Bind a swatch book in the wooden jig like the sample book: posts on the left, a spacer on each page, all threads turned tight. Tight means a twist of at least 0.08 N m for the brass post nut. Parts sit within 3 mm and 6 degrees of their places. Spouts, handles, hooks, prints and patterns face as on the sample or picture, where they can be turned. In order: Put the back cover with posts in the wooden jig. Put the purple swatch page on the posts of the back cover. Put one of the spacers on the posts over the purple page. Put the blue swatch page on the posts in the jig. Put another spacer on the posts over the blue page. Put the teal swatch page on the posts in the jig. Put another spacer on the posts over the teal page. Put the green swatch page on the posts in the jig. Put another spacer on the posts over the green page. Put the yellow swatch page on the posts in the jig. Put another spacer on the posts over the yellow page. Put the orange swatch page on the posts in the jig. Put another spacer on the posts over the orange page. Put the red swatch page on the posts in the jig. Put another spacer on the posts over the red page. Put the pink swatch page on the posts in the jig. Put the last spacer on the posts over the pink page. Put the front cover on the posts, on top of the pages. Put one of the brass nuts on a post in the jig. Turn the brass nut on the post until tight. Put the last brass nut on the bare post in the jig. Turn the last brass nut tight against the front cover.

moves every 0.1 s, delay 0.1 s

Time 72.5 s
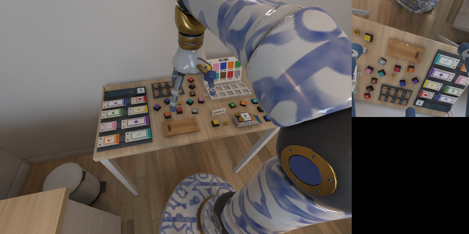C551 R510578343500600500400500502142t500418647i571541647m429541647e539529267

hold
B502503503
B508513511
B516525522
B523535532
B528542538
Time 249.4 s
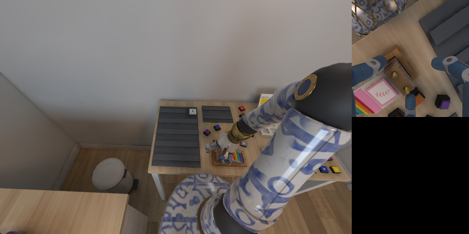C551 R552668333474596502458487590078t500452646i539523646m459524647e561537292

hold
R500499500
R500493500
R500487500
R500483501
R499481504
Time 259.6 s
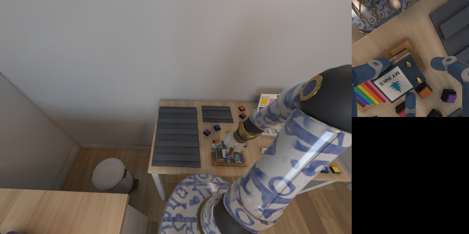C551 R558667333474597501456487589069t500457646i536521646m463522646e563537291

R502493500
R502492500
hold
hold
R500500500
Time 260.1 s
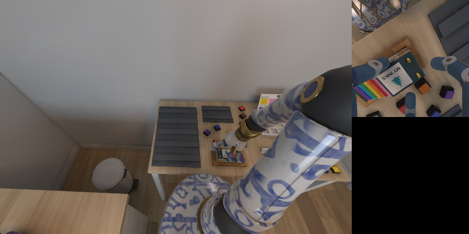C551 R559664333474597501456487589069t500457646i536521646m463522646e561536289

hold
R500498500t500502500i498499500m502499500
R500493500t500508500i493496500m507496500
R501488502500499500500t500512500i490494500m510494500
R504489509500496499500t500512500i490495500m510494500
R508494516501492498500t500512500i490495500m510494500
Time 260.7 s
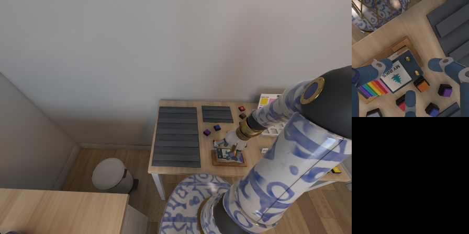C551 R559661334475597501455487588052t500466646i529517646m470517647e560535288

R510499520501488497500t500510500i491495500m510494500
R510503521502485496500t500502499i497498499m504498499
R510505521502484495500t500501500i500499500m501499500
R511505521502484495500i500500501m501500500
R510505521502484495500t500504499i496498499m505497498
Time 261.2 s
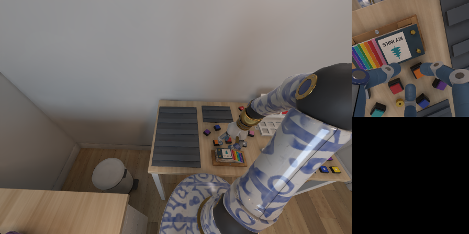C551 R565661345482598498433489573033t500475646i522512646m479512646e563539295

R510505521502484495500t500501500i499500500m501499500
R510505521502484496500i499500500
R510505521503484496500t500502499i496498499m503498499
R510505521503484495500t500501501i500500501m501500501
R510505521502484495500t500501500i499499500m502499500
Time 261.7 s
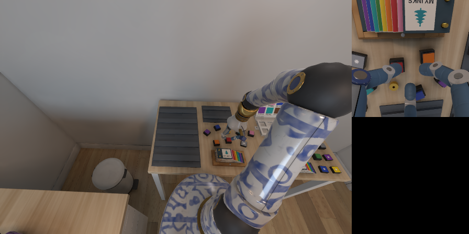C551 R570664357490600498413493548027t500478646i518511646m482510646e566544304

R510506521502484495500t500503500i497498499m504498499
R510507520502484495500t500501500i499499500m501499500
R510509520502486496500t500504499i495497498m504498498
R510511520502490497500t500499501i502501501m497501501
R508513515i502501501
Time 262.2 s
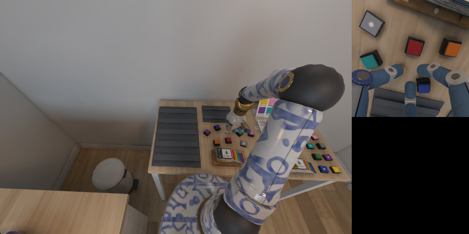C551 R576668367498600499403499523022t500480646i517510646m484509645e568549310

R505513509501499499500
R502507504
hold
R500500500
hold
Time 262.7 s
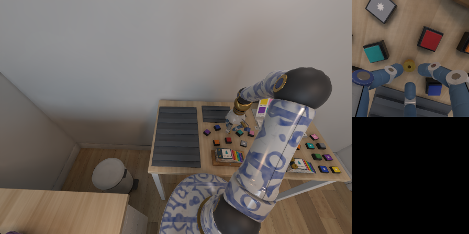C551 R578673372500600500402500519026t500479647i518511646m482510646e570553315

R500501500
R500506500
R501511501
R502514501500499500500
R501514500
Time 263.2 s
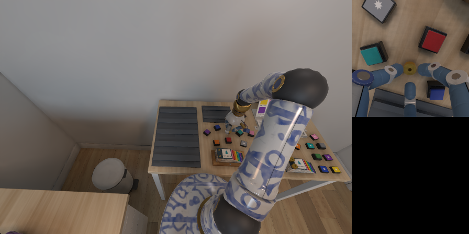C551 R578677373500600500402500519026t500479647i518511646m481510646e571555317

R500511500
R500507500
R500504500
hold
Rt500499500
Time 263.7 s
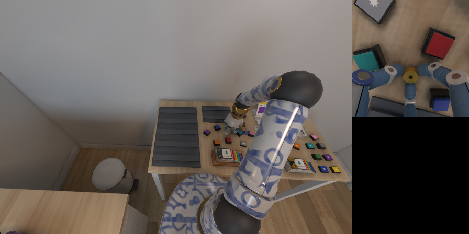C551 R579681373500600500402500518026t500479647i518510646m482510646e571557319

hold
Rt500503500i498499500m502499500
Rt500506498i493496497m507497497
Rt500518491i478487487m522488487
Rt500528483i467481474m533481474
Rt500523487i472485480m528484480
Rt500523486i471485479m530483478
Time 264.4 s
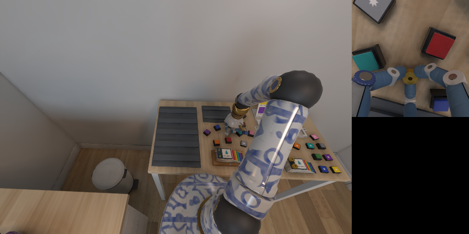C551 R579681373500600500402500518014t500486644i514504644m486509645e571557319

Rt500522487i471489480m529482478
Rt500520488i473492483m527481479
Rt500518489i474493484m526481480
R500498500t500517491i476495486m525482482
R500492500t500516491m524482482
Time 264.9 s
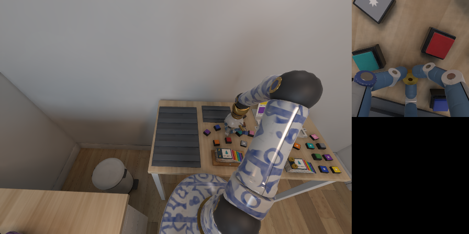C551 R579681373500600500402500518014t500486644i513504644m485510646e571557319

R499485499i477495487
R497475495i478495488m525484483
R494467491t500515492i480494489
R488466481
R480468470t500514492i482493489m527487482
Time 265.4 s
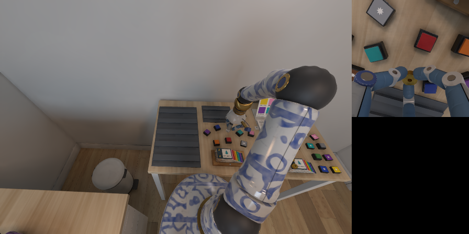C551 R575667368500600500402500518015t500486644i510507644m482507646e567548309

R475472463t500514493i483494490m527488483
R472477459t499513493m526488483
R471487457499501501500t499513493
R472495457t499512494i483495491
R477499464
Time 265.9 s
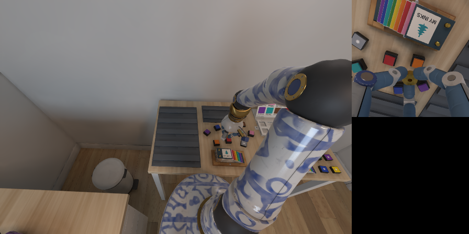C551 R561657345500600501402500519015t500486644i511507644m482508646e555534290

R483502474t499512494i484495491m526488484
R489505484t499512494
R495506493t499511494i484496492m525489484
R499504498t499511494i485496492
Rt499510495m524489485
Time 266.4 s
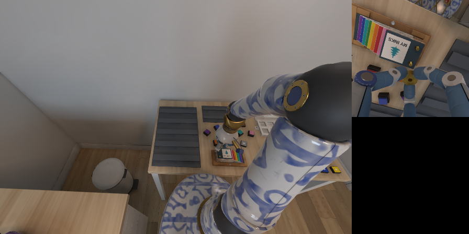C551 R556659337500600500402500519015t500486644i511508644m483509646e552533286

hold
Rt499510495i485496492
R500501500t499510495
R500505498t499509496m524488485
R501508496t499509496
R501509496t499509496i485497493
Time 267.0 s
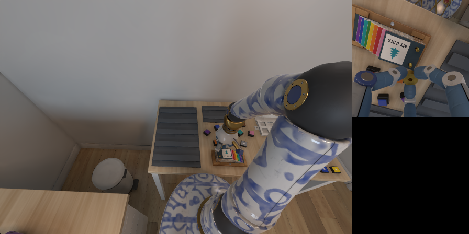C551 R556661337500600500402500519015t500486645i512507644m483509646e553533287

R501508498t499509495i486497493m524489485
R500505499t498508496i486498494
Rt498508496i487498494m523489486
Rt498507496
Rt498507497m522489486
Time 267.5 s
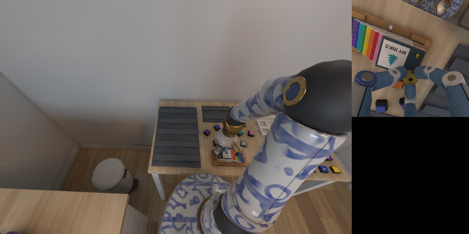C551 R556663336500600500402500519015t500486645i512508645m483509646e553534289

Rt498507497i487498494
R501500500t498507497m523489486
R501501500t498508496
R500502500t498508496i486499494
R500503500t498507496m522489486
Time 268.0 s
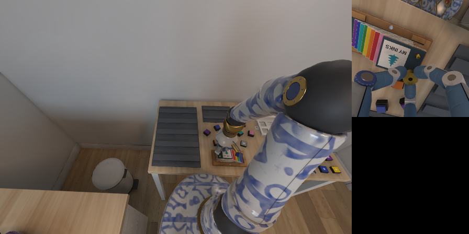C551 R556664336500600500402500519015t500486645i512507645m484509646e554534290

R500503500t498507497
R500503500t498507497
Rt498508496i485499493m523488485
R500499500t498509496
Rt498509496
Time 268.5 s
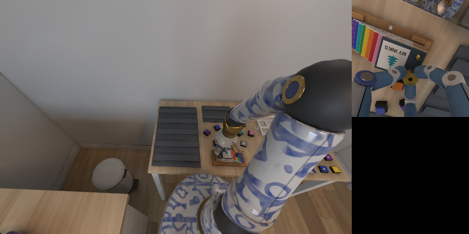C551 R556665336500600500402500519015t500485645i513507645m484509645e554534290

Rt498509496
Rt498509496
R500500500t498509496i484499493
Rt498509496
R500500500500504500500t498508496
R500500500500523500500t498508496
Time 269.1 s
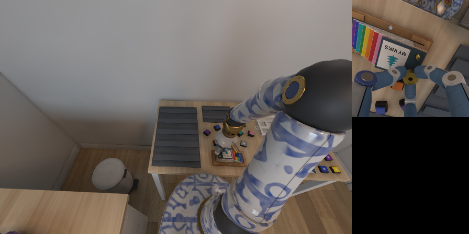C551 R556665336500600500402500521015t500485645i513508645m484509645e554534290

R500501500500541500500t498508496i485499493
R499501500500548500500t498508496i485500493m522489486
R499500500500544500500t498508496
R500500500500526500500t498508496m522488486
R500500500500509500500t498508496i484499493
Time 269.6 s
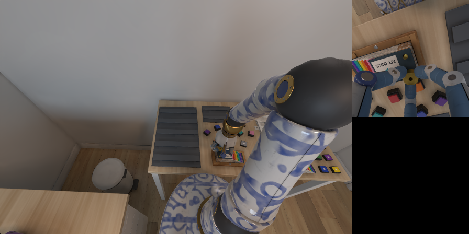C551 R556665336500600500441500581015t500486645i513508645m485509645e551534291

Rt498508496m523488485
Rt498508496
Rt499506497i489497495m517491490
Rt500502499i496500499m505497498
Rt500499500i500501500m499500500
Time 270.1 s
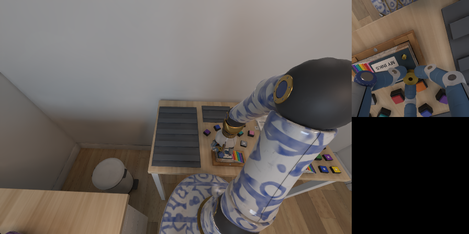C551 R556665336500600500442500581016t500485645i513507645m484509645e551534291

Rt500499500i501501500m499501500
Rt500499500
R501497500
R500493500
R500491500
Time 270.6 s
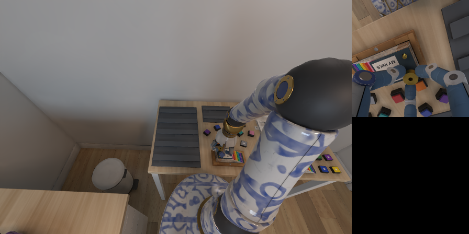C551 R556663336500600500442500581020t500483645i515508645m482511646e550534289

R500492500m502499500
Ri499501500
R500499500m502499499
hold
hold
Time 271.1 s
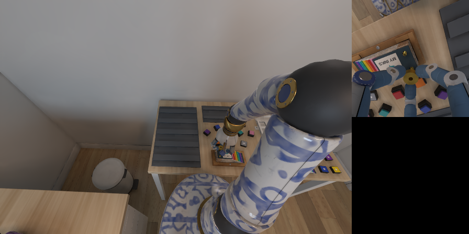C551 R556661336500600500442500581020t500483645i515509646m483510645e550533288

Ri499500499m502499499
R500500500500492500500t500502501i502501501m498501501
R500500500500474500500
R500500500500459500500t500503501m498501501
R500500500500454500500t500508496i488492494m512493495
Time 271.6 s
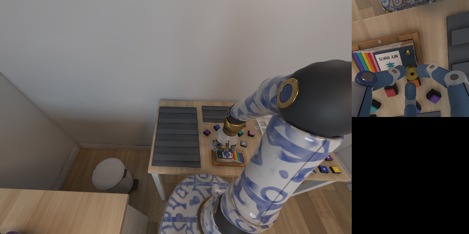C551 R556661336500600500417500556021t500485646i516510646m481511646e551533287

R501500501500453500500t500520488i473484482m528484483
R501499501500453500500t500499501i499499501m500500501
R500499501500453500500i506503505m495502505
R500500500500454500500t500501500i498498500m502499500
R500500500500454500500t500497501i503502502m497502502
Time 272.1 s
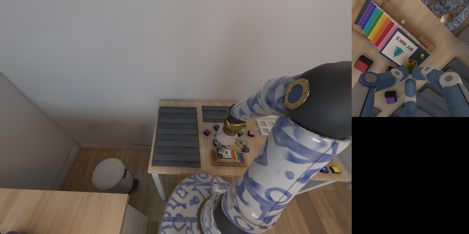C551 R556661336500600500405500469007t500489646i509505645m489506645e554533287

R500500501500453500500i502501502m499501502
R501500501500452500500t500496502
R501500500500453500500m500500501
R500502500500461500500
R500506501500480500500
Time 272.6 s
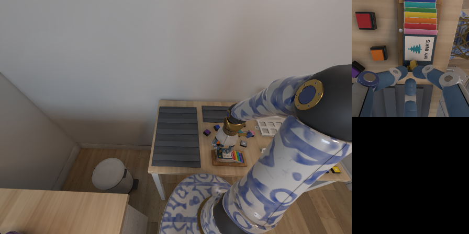C551 R556661337500600500462500408010t500486647i510506646m488507647e557534287

R501508502i502501501
R500507501
R500505500i509504505
Ri511505506
Ri513507507
R500503499500509500500i515508508
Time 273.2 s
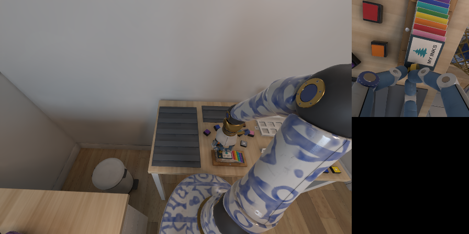C551 R556663337500600500466500406005t500486647i504502641m488507647e558535288

R500503499500529500500i517509509
R501503499500547500500i518509509
R501504499500553500500i519510510
R500504499500554500500i519511510
R500503499500555500500i520513509
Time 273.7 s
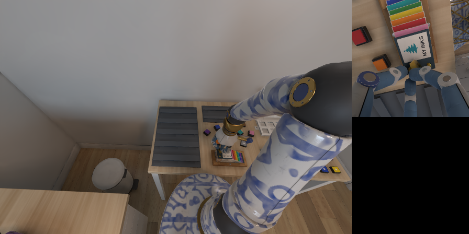C551 R556663337500600500414500449007t500486647i508503644m488507647e554534289

R500503499500555500500i517511506
R500500500501554500500i496498498
R500501500501552500500i488494495
R500503500500553500500i487493495
R500503500500554500500
